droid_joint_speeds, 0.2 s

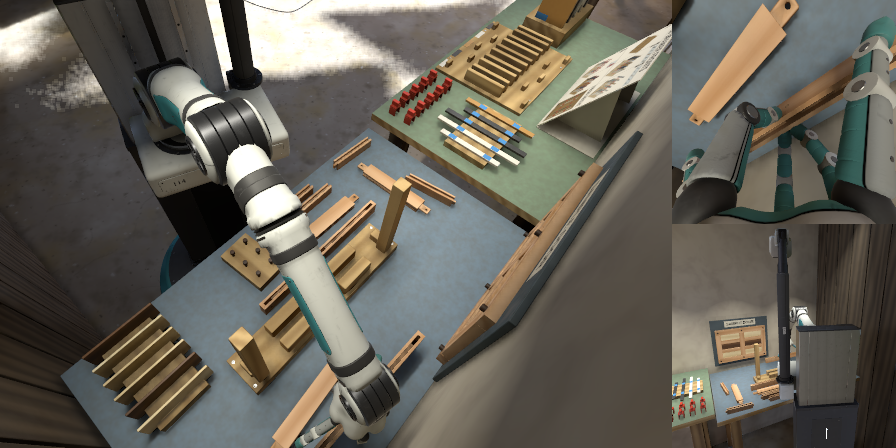R joints -9 59 63 0 57 -11, 740 104 84, 0 0 -100, 94 33 0, 15, tips 0 -18 147, 108 -35 133, 8 12 146, -8 12 146, -111 -36 130. Torso joints 649. Base. Camera 790 -5 934, -46 27 -85, 44 90 5

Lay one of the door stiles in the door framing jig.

[0.00, -0.27, 0.19, 0.00, 0.08, 0.00, 1.00, 0.000, 0.000, 0.000, 0.000, 0.000, 0.000, 0.000, 0.000, 0.000, 0.000, 0.000, 0.000, 0.000, 0.000, 0.000, 0.000, 0.000, 0.000, 0.00]
